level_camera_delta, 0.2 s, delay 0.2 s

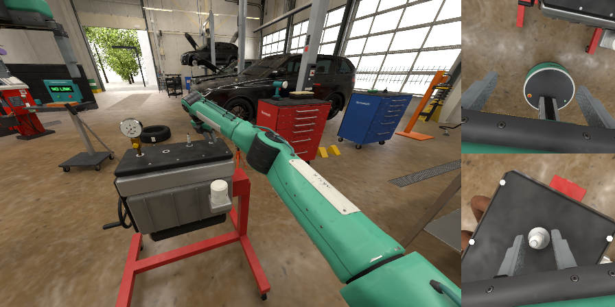R -98 298 711, 25 90 35, 83 -1 -56, 37. L -401 1 363, 0 100 0, 95 0 32, 110. Camera 337, 0 47 88, 100 0 0

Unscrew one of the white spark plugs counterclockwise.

R501499499500486500468 L500500500500500500500
